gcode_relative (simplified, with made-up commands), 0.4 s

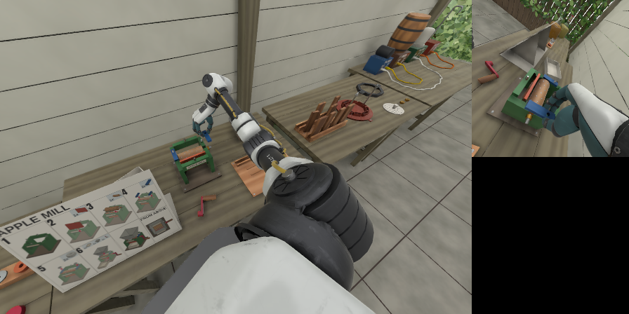R 511 -403 969, -2 3 -100, 40 92 2, 13, tips 15 32 124, 24 60 126, 6 61 125, -10 43 56, -22 42 51. Base. Head -50 51. Camera 46 -63 1495, 39 -48 -79, -77 -64 1

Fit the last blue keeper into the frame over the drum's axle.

G91 G1 X19.1 Y14.5 Z-21.0 A0.3 B0.4 C1.0 S0.0
